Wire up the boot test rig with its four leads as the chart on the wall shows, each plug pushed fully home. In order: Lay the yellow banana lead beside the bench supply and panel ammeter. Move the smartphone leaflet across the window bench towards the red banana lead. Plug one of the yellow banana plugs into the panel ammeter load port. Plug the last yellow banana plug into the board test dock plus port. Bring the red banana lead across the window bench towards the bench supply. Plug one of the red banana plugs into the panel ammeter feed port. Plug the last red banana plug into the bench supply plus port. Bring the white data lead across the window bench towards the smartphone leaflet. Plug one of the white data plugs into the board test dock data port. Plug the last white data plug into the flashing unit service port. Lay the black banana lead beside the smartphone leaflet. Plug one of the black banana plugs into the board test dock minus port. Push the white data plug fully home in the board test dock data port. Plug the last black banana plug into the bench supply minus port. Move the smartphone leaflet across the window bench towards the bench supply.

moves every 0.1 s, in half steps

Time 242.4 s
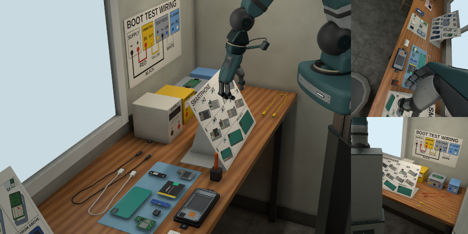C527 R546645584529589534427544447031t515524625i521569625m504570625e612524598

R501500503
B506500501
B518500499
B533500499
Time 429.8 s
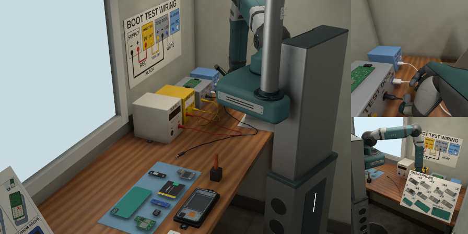C527 R547713744443576533557508582011t517528606i518565608m506544574e564587685

hold
R495508527486494493500t500499500i500501500
R492516554473488483500
R489520573465482477500
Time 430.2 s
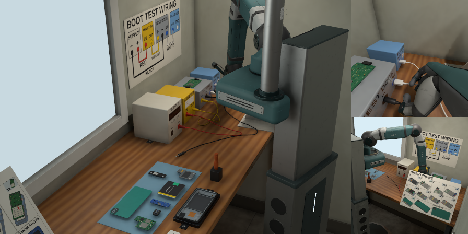C527 R546715749446581523555513583012t517528606i518566608m506544574e564587685

R489524573464480479500
R488526557473482483500
R487528534483488489500
R485528515491492495500
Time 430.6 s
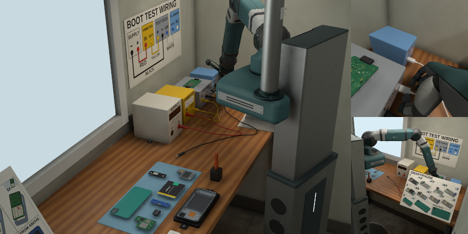C527 R543721759455589500547523585012t517528606i518566608m506544574e563595686

R486524506498496499500t500505500i500495500
R490516502
Ri500495500
Ri500501500
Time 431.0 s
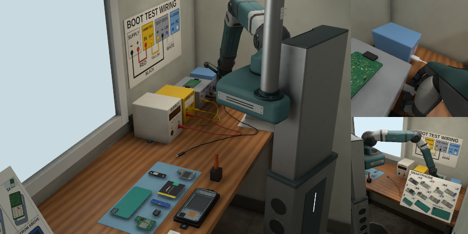C527 R541725760455589499545524586006t517532606i518562608m506544574e562599686

Ri500501500
Rt501500499i501496498
Rt501506496i502489495m500500497
Rt502512493i503484492
Rt501514492m500500497
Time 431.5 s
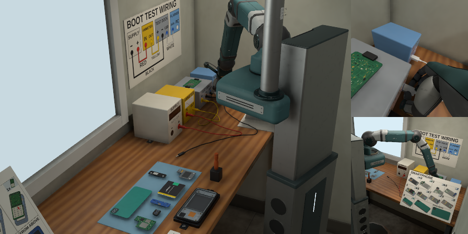C527 R541725760455589499545524586004t518533605i519559607m506544572e562599686

Rt501515493i502485493m500500497
Rt501515493i502485492m500500497
Rm500500497
Ri499484490m500500497
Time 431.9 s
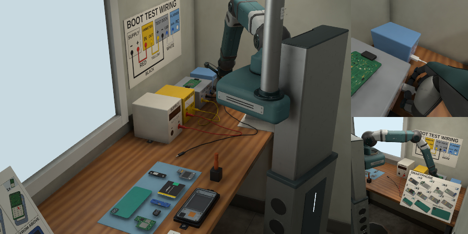C527 R541725760455589499545524586002t518534605i522560608m506544568e562599686

hold
Rm500500497
R496500498
R498498499
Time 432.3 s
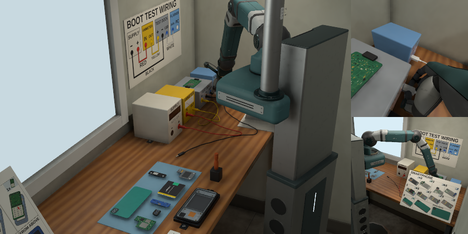C527 R541725760455589499545524586002t517535606i519560608m506544565e562599686

Rt503514492m500501498
R498500499
hold
hold
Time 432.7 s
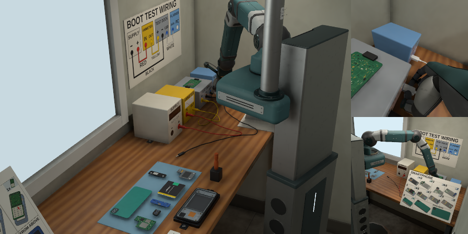C527 R541725760455589499545524586003t518535605i519560608m506545563e562598686

R495498502
R491498504500498500500
R487496507
R486496509500498500500
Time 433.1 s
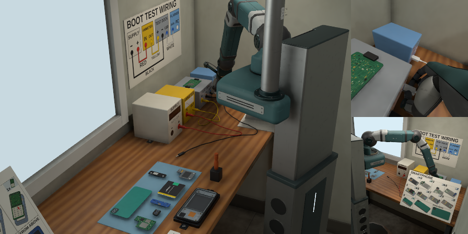C527 R540725760455589499545524586003t517535605i519560608m506545563e562599686

R486496509
hold
hold
hold
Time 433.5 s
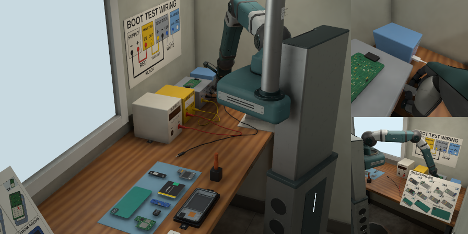C527 R540725760455589498545524586003t516535605i519560608m506545563e562599686

R495498504
R500500500t502510495i502487493
Rt501504498i501495498
Rt500499500i500501500
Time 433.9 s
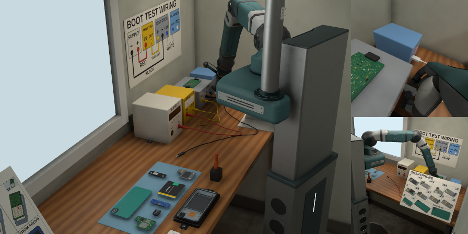C527 R540725760455589499545524586003t516534605i518560608m506545563e562599686

R497500501500500500500t500497500i500503500
R499502502t500495500i500504500
Rt500493501i499505500m500499505
Rt501495501m500498507
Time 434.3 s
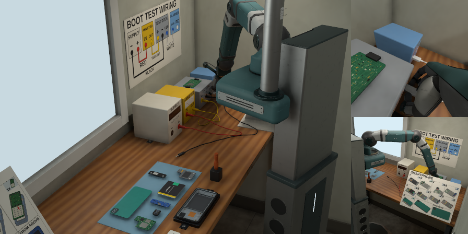C527 R540725760455589499545524586009t516531605i518564608m506545563e562599686

Rt501498501m500498508
R503496499m500500506
R507484499i500500499m500501504
R512470495500502500500t500499500m500501503
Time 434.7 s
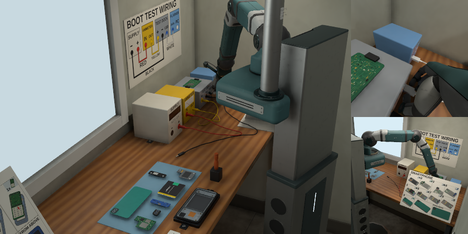C527 R540724760455589499545524586013t517527606i517567608m506543573e562598686

R517460482
R517458468500502500500i500501500
R512462464
R509472466
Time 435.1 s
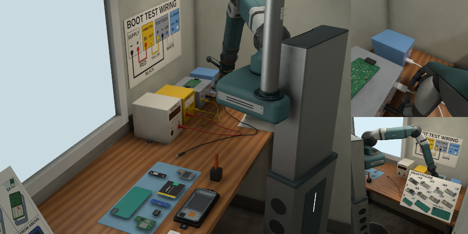C527 R544715755455589500546523586014t517526606i517568607m506544574e564587684

R504484480
hold
hold
hold
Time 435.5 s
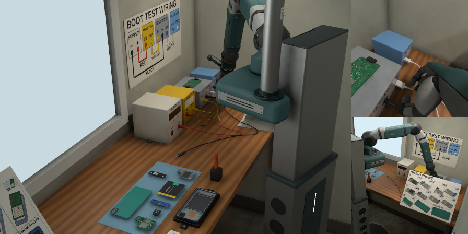C527 R544713752455589500546523586014t517526606i517568607m506544574e564584684

hold
R491492470500496500500
R480486440503492499500t500503499i500497499m500500499
R469482409505488498500t500502500i500498500m499500500
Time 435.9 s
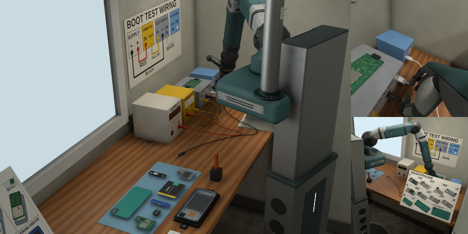C527 R543713749456590499545523586014t517526606i517568607m506544574e563580682

R460484391507484499500t500504499i500496499m500500499
R452490382507482499500t500499501i500500501m500500501
R451496379505480498500t500503499i500497499m500500499
R453498375505478498500t500499501i500501501m500500501
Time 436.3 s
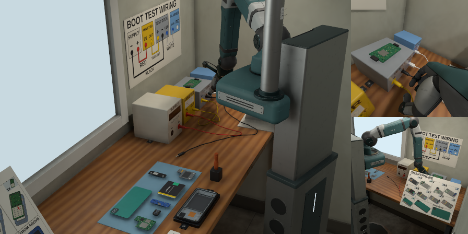C527 R535710724457590499533517593010t517529606i518565607m506543574e556573678

R456500373507478499500
R459500372506478501500
R459500372504476500500
R450500376501470498500
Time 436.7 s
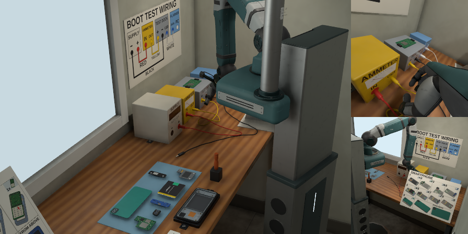C527 R528709701457590497520513597011t517528606i518566608m506543574e547571674

R439500380499466497500
R429500386496462495500
R425500386494460494500
R427500385495458493500
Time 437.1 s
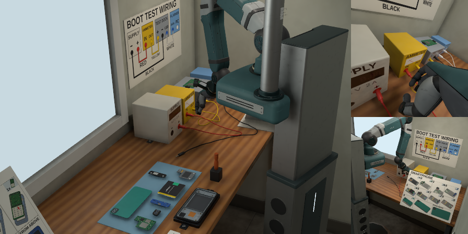C527 R515709674463592484493514599011t517528606i518566608m506543574e532571665

R436500381495456493500
R452508373499458497500
R470518373504460502500
R491532380510464512500
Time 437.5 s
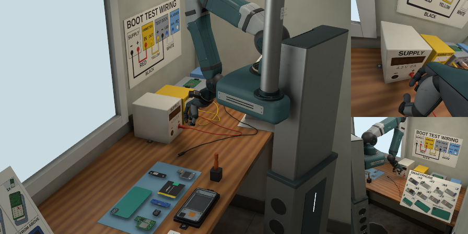C527 R506711650472593475465514592011t517528606i518566608m506543574e516574653

R508540395515472519500
R519538417513478523500
R519532438510484519500
R512520464505492512500
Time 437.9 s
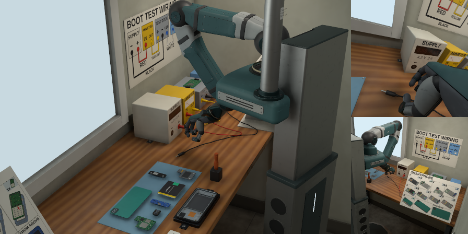C527 R509718633465591479449500586011t517528606i518566608m506543574e503597646

hold
hold
hold
hold
hold
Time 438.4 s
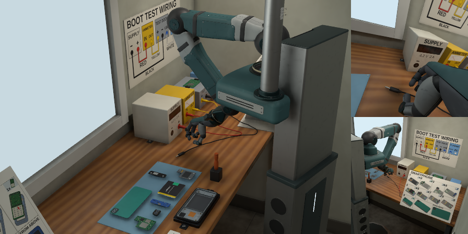C527 R509719631463590479448499585011t517528606i518566608m506543574e502601644

R482516500502496501500
R466530500502492501500
R456540497500490500500
R456540497501492498500
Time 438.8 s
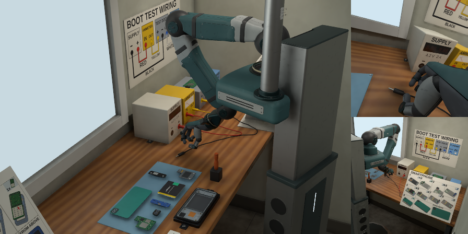C527 R504724631464590478444498583011t517528606i518566608m506543574e501603642

R469540499500494500500
R482536500500496500500
R494532499
R498526499t500505500i500495500
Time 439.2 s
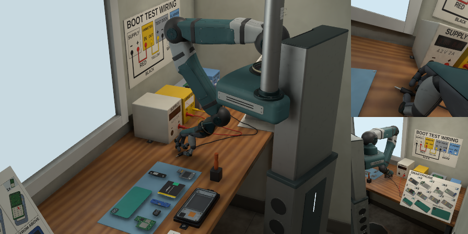C527 R499732630465591477442498581011t517528606i518566608m506543574e499608639

R502516501
Rt500504500i500495500
Ri501495500
Ri500495500
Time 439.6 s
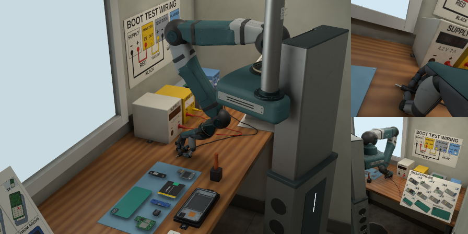C527 R499733630465591477442498581005t518533606i518561608m506543574e499610639

Rt499502501i500495500
Rt499503501i500495500
Rt499500501i500499500
Rt499501499i500498498m500500498
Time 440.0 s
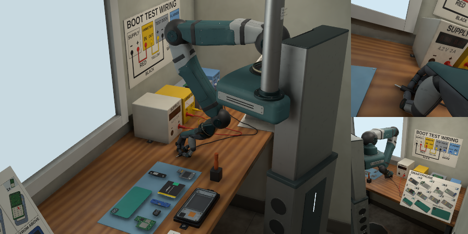C527 R499733630465591477442498581002t518533606i518557608m506543574e499609639

Rm500500497
R500504500499502502500t499503499i500497499m500500497
R500504500493512514500m500500497
R500504500484524526500m500500497
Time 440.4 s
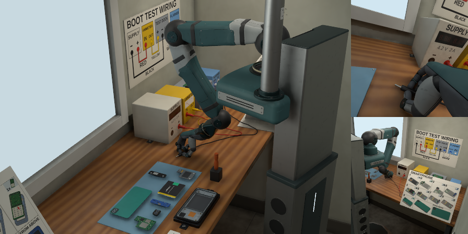C527 R499733630461589476444498583001t518534605i519557607m506544571e499611639

R500506500480528533500
R500506500481528535500m500500497
R503506499481526540500
R503506499484522539500
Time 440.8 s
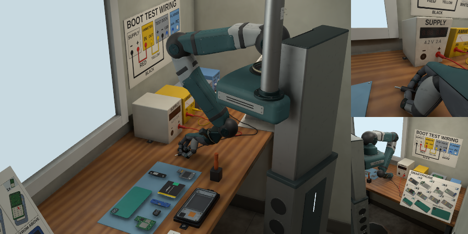C527 R498733630436573475462498592001t518535605i518557608m506544568e501624639

R502506501489514526500
hold
R500504500
hold
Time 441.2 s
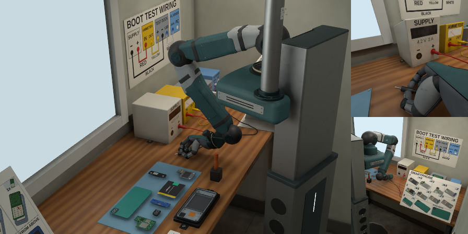C527 R498732630427564476467498594001t518535605i518557608m506544567e502629639

R500502500t500503499i501495498
R501484503498502499500t501509496i502490495
R501466507493504496500t501514492i503485491m500501499
R499462520481514490500t501515492m500501498
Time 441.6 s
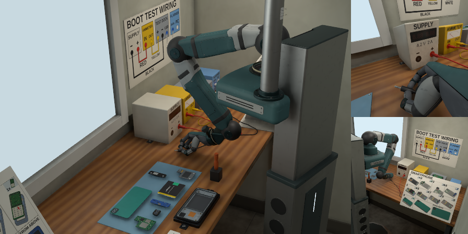C527 R498728631428565476469502595000t518535606i519556608m506544566e501625640

R501472532468524483500t501511495i502490494m500500497
R502482539461530479500t500508497i501492496m500500497
R503488542460532477500t501510495i501490494m500501498
R504492543461534475500t501512494i501489493
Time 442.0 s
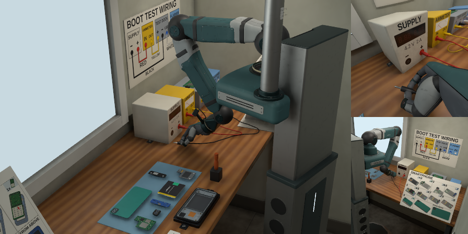C527 R498725639432568473493530595001t517535606i519556608m506545563e503607646

R507494542463534476500t502513493i503487492
R509496543465536477500t502515492i502486491
R509496543466536475500t503517490i500484489
R511496544466536475500i502485490
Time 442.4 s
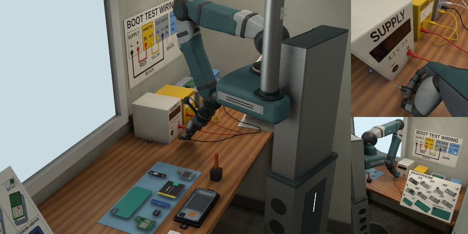C527 R500724647436572472522552582000t517535606i519555608m506545563e508591651

R512496542469534477500
R508498527481522485500
R504498514
hold
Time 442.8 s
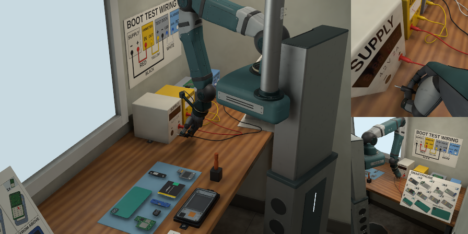C527 R501724651439574472538559572000t517535606i519555608m506545563e512583653

Rt502513493i502488493m500500499
R502500501500500500500t502508496i501492496
Rt502507496i501493496
R497502501500508504500
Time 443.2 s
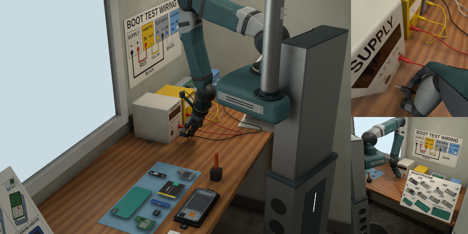C527 R501724652438574472538559572001t518535606i519555608m506545562e512583653

R490506502499524515500
R484510501498536526500
R482510500498540530500
R487508500496532525500
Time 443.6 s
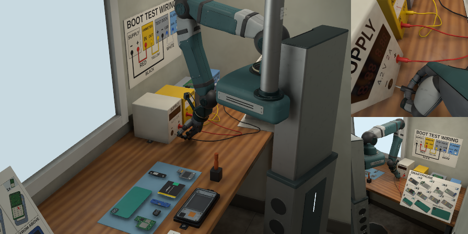C527 R498725652422561488543567561001t518535606i519556608m506545562e509589652

hold
R499500502500504504500
hold
hold
